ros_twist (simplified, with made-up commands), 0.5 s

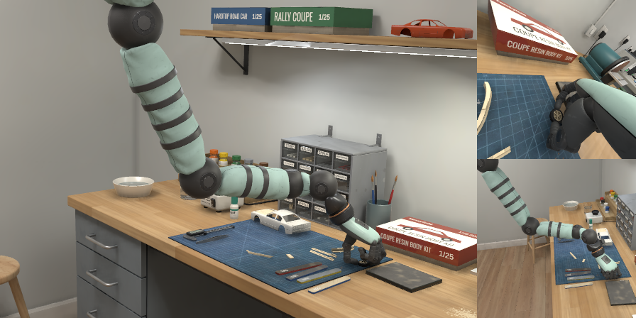R 525 -231 0, 0 0 -100, 64 -77 0, 12, tips 15 27 108, 23 65 109, 5 44 74, -11 40 66, -27 37 59. Base. Camera -735 -1189 581, 64 74 -20, 76 -65 3

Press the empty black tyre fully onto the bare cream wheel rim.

twist: {linear: {x: 0.000, y: -0.001, z: 0.013}, angular: {x: 0.00, y: 0.00, z: 0.00}}
gripper: {position: 0.000}
thumb: {thumb_x: 0.001, thumb_y: 0.012, thumb_z: -0.002}
index: {index_x: 0.000, index_y: -0.011, index_z: -0.002}
middle: {middle_x: 0.000, middle_y: 0.000, middle_z: -0.008}
ring: {ring_x: 0.000, ring_y: 0.000, ring_z: -0.009}
little: {little_x: 0.000, little_y: 0.001, little_z: -0.007}
cmd_vel: {linear: {x: 0.000, y: 0.000}, angular: {z: 0.000}}
